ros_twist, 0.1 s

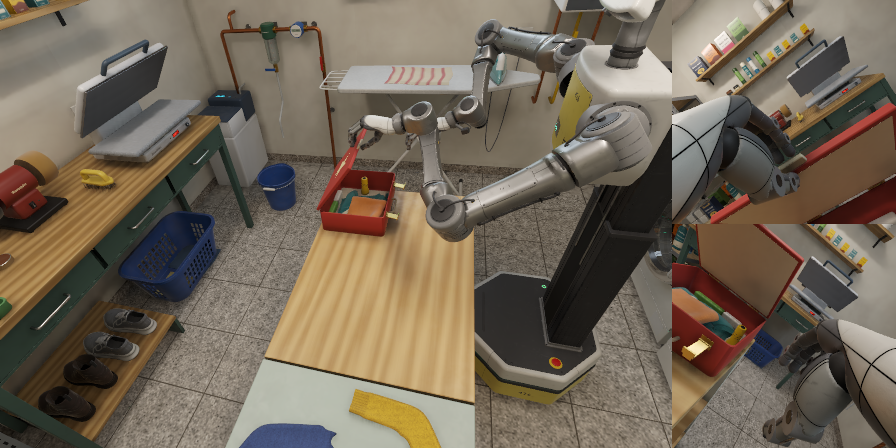R 542 -216 152, 34 4 -94, 93 10 34, 69, tips 12 8 134, 25 94 135, 7 93 135, -11 94 131. L 726 14 302, 57 1 -82, -82 -2 -57, 20, tips 16 -33 134, 25 -68 135, 7 -69 135, -12 -69 132. Base. Camera 438 1062 934, 27 -69 -67, -96 -28 -10

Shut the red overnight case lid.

right_twist: {linear: {x: 0.000, y: 0.000, z: 0.000}, angular: {x: 0.00, y: 0.00, z: 0.00}}
right_gripper: {position: 0.069}
right_thumb: {thumb_x: 0.000, thumb_y: 0.000, thumb_z: 0.000}
right_index: {index_x: 0.000, index_y: 0.000, index_z: 0.000}
right_middle: {middle_x: 0.000, middle_y: 0.000, middle_z: 0.000}
right_ring: {ring_x: 0.000, ring_y: 0.000, ring_z: 0.000}
left_twist: {linear: {x: -0.096, y: 0.002, z: -0.069}, angular: {x: 0.05, y: -0.33, z: 0.00}}
left_gripper: {position: 0.019}
left_thumb: {thumb_x: 0.000, thumb_y: 0.000, thumb_z: 0.000}
left_index: {index_x: 0.000, index_y: 0.000, index_z: 0.000}
left_middle: {middle_x: 0.000, middle_y: 0.000, middle_z: 0.000}
left_ring: {ring_x: 0.000, ring_y: 0.000, ring_z: 0.000}
cmd_vel: {linear: {x: 0.000, y: 0.000}, angular: {z: 0.00}}
